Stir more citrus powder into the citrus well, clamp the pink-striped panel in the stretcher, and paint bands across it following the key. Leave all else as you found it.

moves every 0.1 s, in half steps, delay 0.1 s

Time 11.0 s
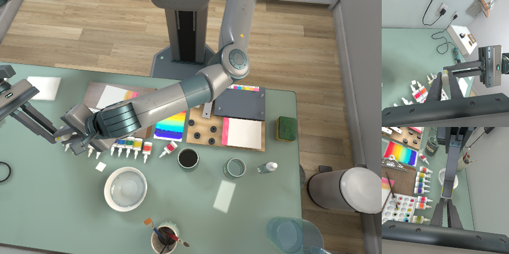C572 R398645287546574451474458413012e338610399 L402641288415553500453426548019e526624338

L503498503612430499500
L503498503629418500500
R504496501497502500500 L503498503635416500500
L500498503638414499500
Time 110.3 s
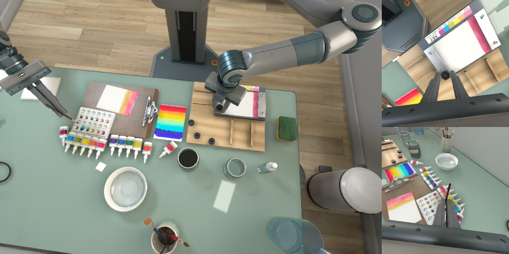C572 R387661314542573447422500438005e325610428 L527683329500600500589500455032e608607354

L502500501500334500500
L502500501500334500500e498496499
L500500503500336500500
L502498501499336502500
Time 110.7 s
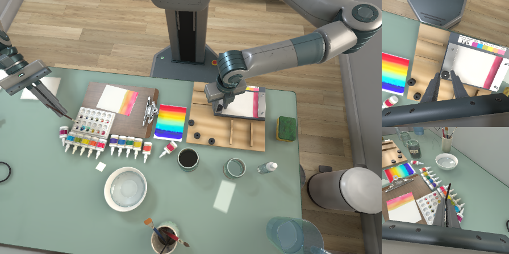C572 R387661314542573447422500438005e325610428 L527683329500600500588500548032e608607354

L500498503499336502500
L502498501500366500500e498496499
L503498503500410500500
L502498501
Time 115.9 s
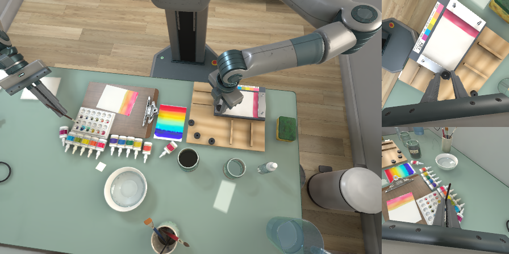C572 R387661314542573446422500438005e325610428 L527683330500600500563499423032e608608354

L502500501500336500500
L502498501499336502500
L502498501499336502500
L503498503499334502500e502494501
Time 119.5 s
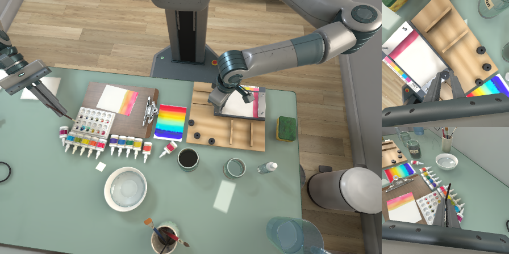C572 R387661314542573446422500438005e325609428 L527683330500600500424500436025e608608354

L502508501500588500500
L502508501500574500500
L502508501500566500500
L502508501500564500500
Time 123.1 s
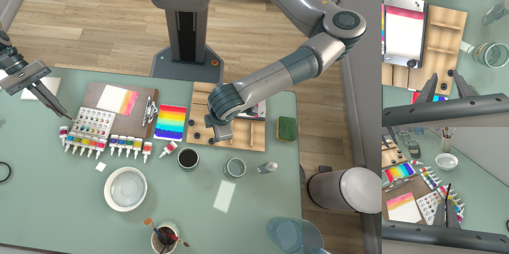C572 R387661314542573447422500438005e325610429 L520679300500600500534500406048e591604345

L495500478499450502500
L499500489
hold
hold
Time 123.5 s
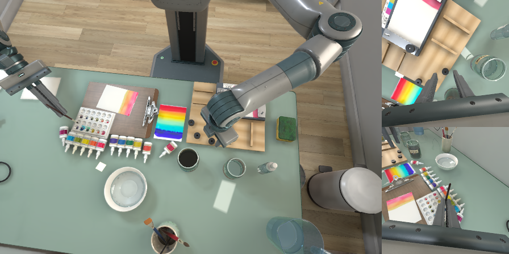C572 R387661314542573447422500438005e325610429 L519679297500600500553500415048e590605345

hold
hold
L502514501500500500486
L502530501
L502546501
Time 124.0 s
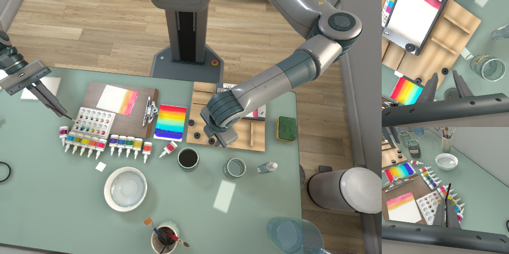C572 R387661314542573446422500438005e325610429 L519679297500600500554500416034e590605345

L502552501
L502550501
L502544501
L502530501
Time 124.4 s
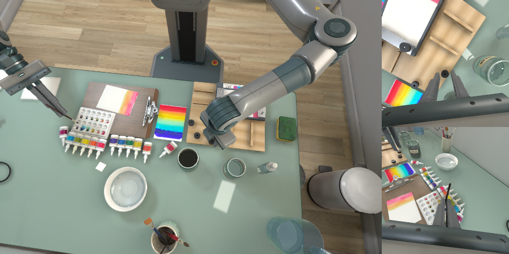C572 R387661314542573447422500438005e325610429 L519686297500600500554500416034e589609344

hold
hold
L500500503500500500486
hold
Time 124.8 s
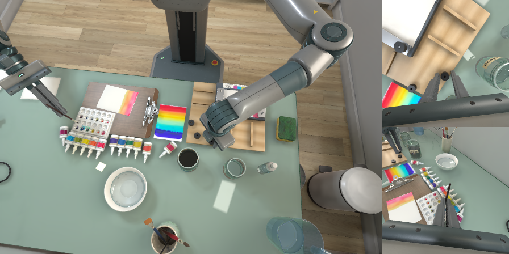C572 R387661314542573447422500438005e325610429 L519690297500600500554500416034e589611344

hold
L502498501
L502494501
L502476501500500500494
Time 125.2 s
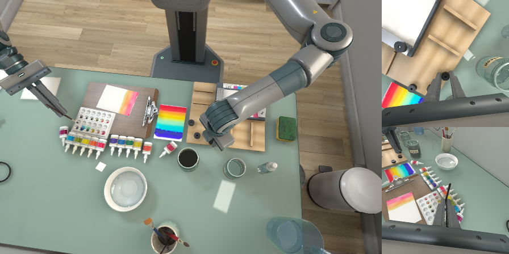C572 R387661314542573447422500438005e325610429 L519690297500600500554500416024e589611344

L505452504500496500500
L519428515500478500500
L536418532500452500500
L561434555500416500500e564456535
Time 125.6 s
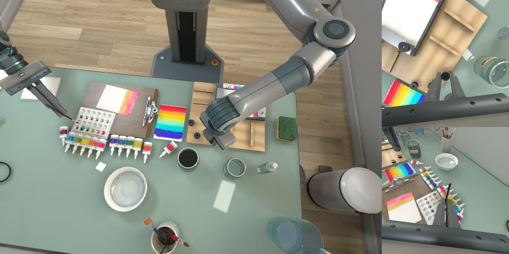C572 R387661314542573447422500438005e325610429 L520684297500600500558500419024e591606345

L584460574500386500500e589468550
L598484588500364500500
L604496594500354500500
L606500598502350501500
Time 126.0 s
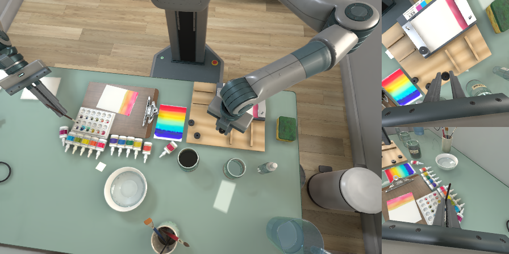C572 R387661314542573447422500438005e325610429 L531677308500600499593500462024e606602354

L606500598503348500500
L606500598503348500500e602502587
L606500598503348500500e596500592
L606502598501348498500
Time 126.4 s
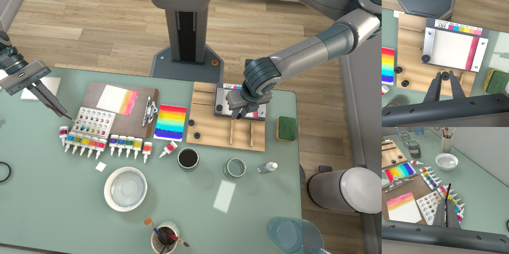C572 R387661314542573447422500438005e325610429 L545677320500600499596500530024e619603364

L605502596501348498500
L603500595501352498500
L595500589500362500500
L578506572500388500500
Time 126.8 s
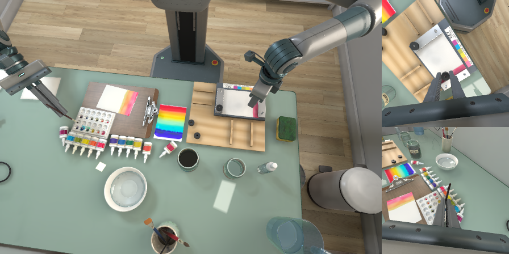C572 R387661314542573447422500438005e325610428 L561678335500600500547500588024e633604379

L556512554502418501500
L533510532503450500500
hold
hold
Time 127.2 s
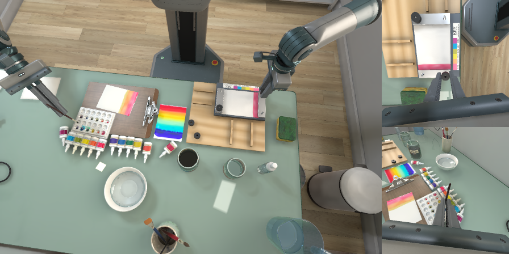C572 R387661314542573446422500438005e325610428 L571679344500600500498500600024e641608392

hold
hold
hold
hold
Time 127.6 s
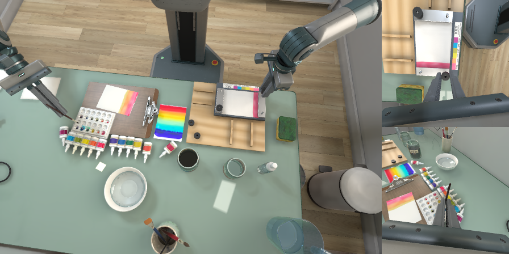C572 R387661314542573447422500438005e325610428 L572679345500600501493499600024e642608392

hold
hold
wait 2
L499500502
L500502500
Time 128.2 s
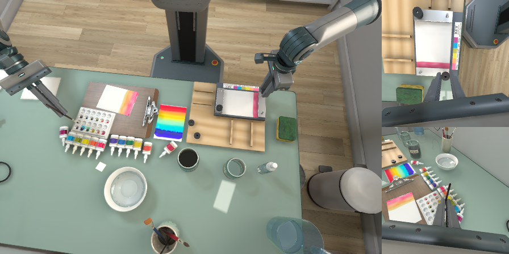C572 R387661314542573447422500438005e325610428 L572679345500600501493499600024e642608392

hold
hold
L502504501
L502506501e500498497
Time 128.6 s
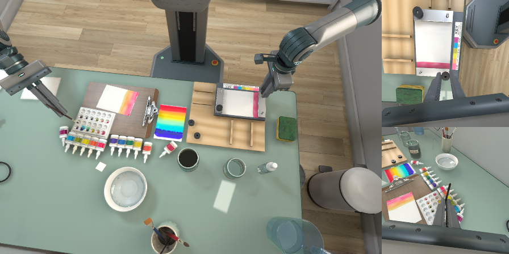C572 R387661314542573447422500438005e325610428 L572680345500600501493499600024e642608392

L502512501e500498497
L502512501e500500497
L500516503e498500499
Re501502498 L500498503e500502497
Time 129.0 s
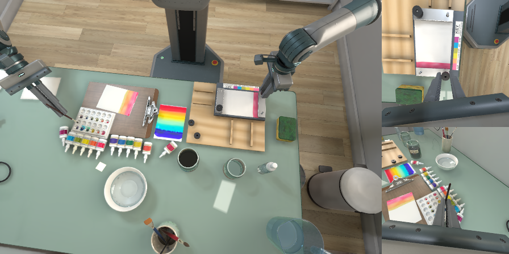C572 R387661314542573447422500438005e325609428 L572681344500600500493500600024e642607392

hold
R501494498
R502496501
hold
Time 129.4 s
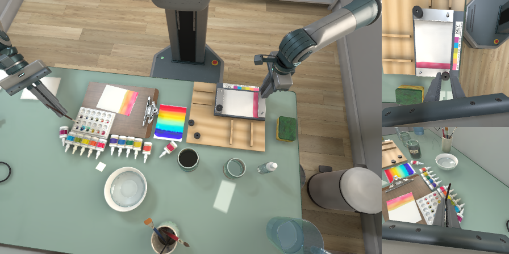C572 R387661314542573447422500438005e325609428 L572681344500600501493499600024e642608392

hold
L500498500
L503500497
L504502495497502500500
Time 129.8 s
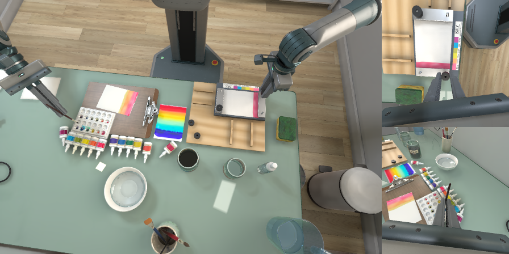C572 R387661314542573447422500438005e325609428 L572681345500600501493499600024e642608392

L505502497
L504502501
L503502505
L502502507
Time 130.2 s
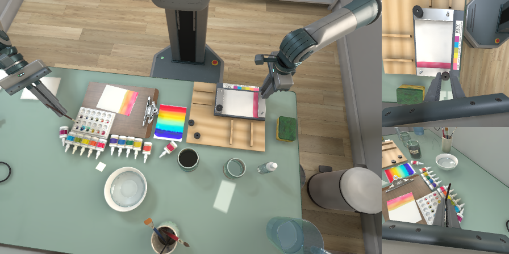C572 R387661314542573446422500438005e325609428 L572681344500600499494501600024e642608393

L499502507
L496502505
L494502501
L497502497
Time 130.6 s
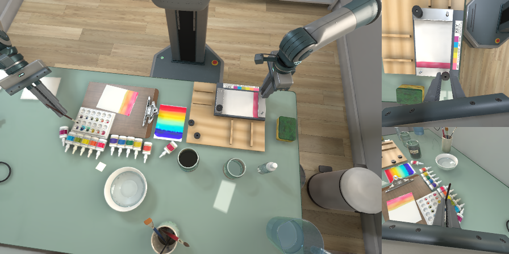C572 R387661314542573447422500438005e325609428 L572681344500600499494501600024e642608393

L501502496
L505502497
L507498501
L507498504
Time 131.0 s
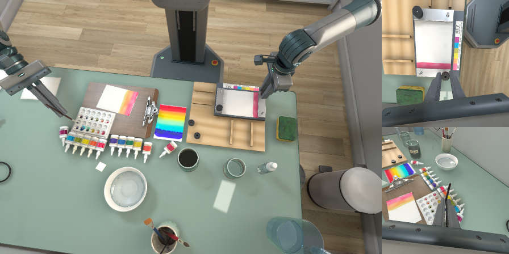C572 R387661314542573447422500438005e325609428 L572681344500600500494500600024e642608392

L505502504
L502506504
L500508503
L500512503
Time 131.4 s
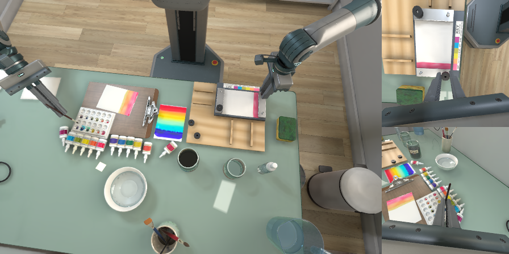C572 R387661314542573447422500438005e325609428 L572682344500600499494501600024e642608393

L500512503
L500512503
hold
hold
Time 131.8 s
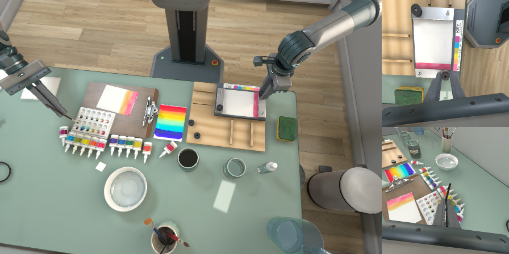C572 R387661314542573446422500438005e325609428 L572683344500600499494501600024e642609392

hold
L500502503500546500500
L502500504500594500500
L502500504500636500500e498500499
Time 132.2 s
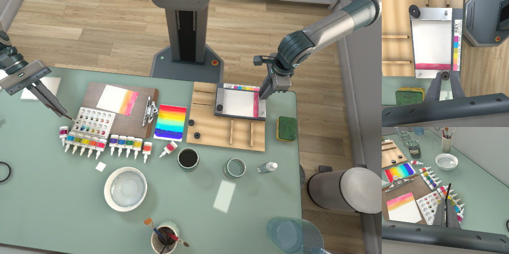C572 R387661314542573447422500438005e325609428 L572683344500600499502501600024e642609392

L502500504500656500500
L503500505500662500500
L503500505500664500500e499496502
Re501506496 L503500505501664498500
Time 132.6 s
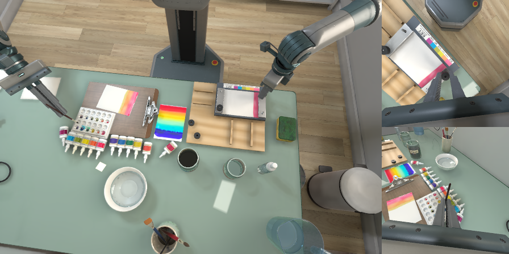C572 R387661314542573447422500438005e325609428 L572683344500600499572501569024e642609393

L503500503500664497500e500498497
L503502503500664497500
L503502503500664500500
L503502503500666500500e497504497
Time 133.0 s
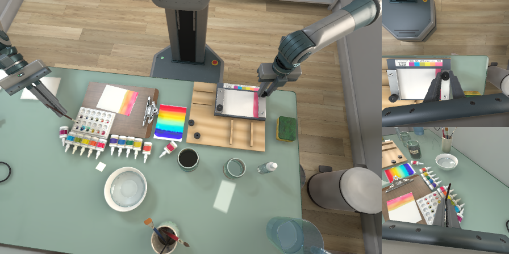C572 R387661314542573447422500438005e325609428 L572683345500600499598500481024e642609393

L503502503501666498500
L503502500501666498500
L503502500501664498500e500496497
Re502496494 L503502500500664500500
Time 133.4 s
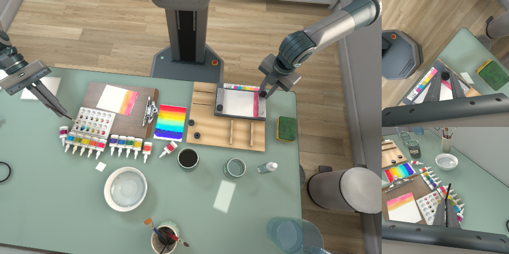C572 R387661314542573446422500438005e325610428 L573683344500600500559500419024e642609393

L502502501500664500500
L500502500500664500500
L500502500500666500500
L500502500500666500500
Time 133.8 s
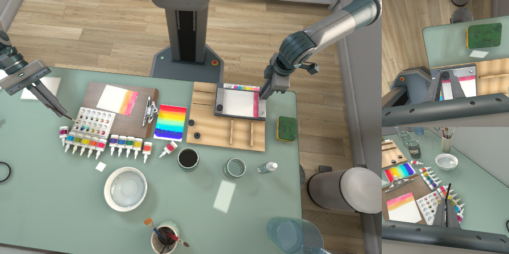C572 R387661314542573447422500438005e325609428 L573683344500600500478500402024e642608393

L500502500498666499500
L499502502498664499500e495500493
L499502502498664499500
L499502502501664498500
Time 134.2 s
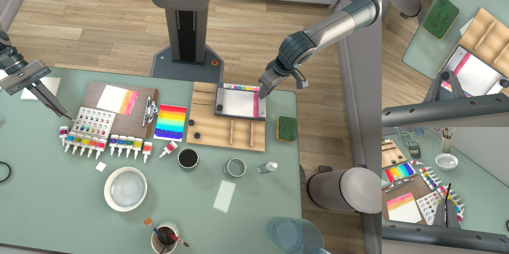C572 R387661314542573446422500438005e325609428 L572683344500600499407500462024e642609393

L499502502501664498500e495496491
Re501504496 L497502503501658498500
L499502504500588500500
L500502503500496500510e498498499
